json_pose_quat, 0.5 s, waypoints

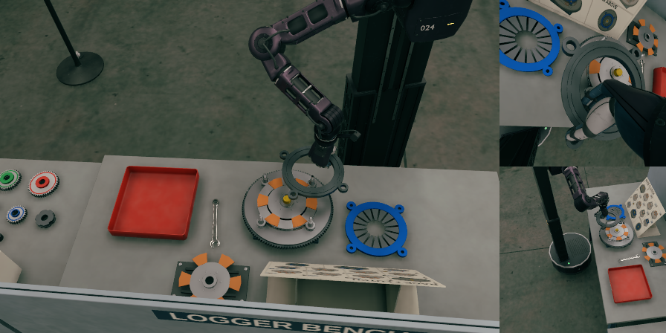R 246 -305 993, -42 37 -83, 57 -60 -56, 25, tips 11 4 106, 19 42 102, 3 41 102, -8 43 100, -18 32 46. Base. Camera 1069 -588 2170, -58 3 -81, 15 99 -7
{"arm": {"position": [0.246, -0.305, 0.993], "rotation": [0.264, -0.885, -0.361, 0.130], "gripper": 0.025, "thumb": [0.011, 0.004, 0.106], "index": [0.019, 0.042, 0.102], "middle": [0.003, 0.041, 0.102], "ring": [-0.008, 0.043, 0.100], "little": [-0.018, 0.032, 0.046]}, "base": [0.000, 0.000, 0.000]}

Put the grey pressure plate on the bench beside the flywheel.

{"arm": {"position": [0.152, -0.192, 0.972], "rotation": [0.226, -0.801, -0.524, 0.183], "gripper": 0.010, "thumb": [0.016, 0.031, 0.104], "index": [0.016, 0.028, 0.094], "middle": [0.006, 0.029, 0.091], "ring": [-0.009, 0.032, 0.093]}}
